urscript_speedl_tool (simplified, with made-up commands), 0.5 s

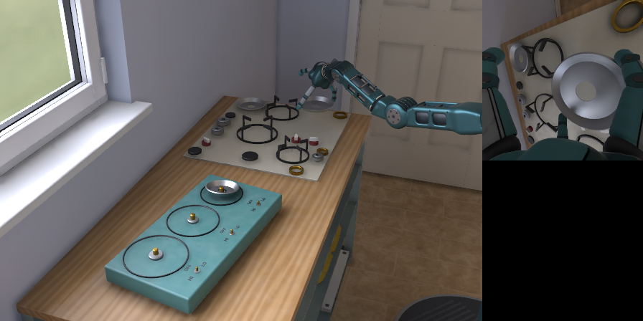R 264 867 2049, -26 83 50, 37 56 -74, 148, tips 0 -97 145, 79 45 148, -79 45 148. Base. Camera 1004, 0 49 87, 100 1 0

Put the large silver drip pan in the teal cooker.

speedl(in_tool([-0.004, 0.001, -0.002, 0.00, -0.01, -0.01]), a=5)
rq_move(0)
set_thumb([0.000, 0.000, 0.000])
set_index([0.000, 0.000, 0.000])
set_middle([0.000, 0.000, 0.000])
set_base([-0.048, -0.005, 0.404])
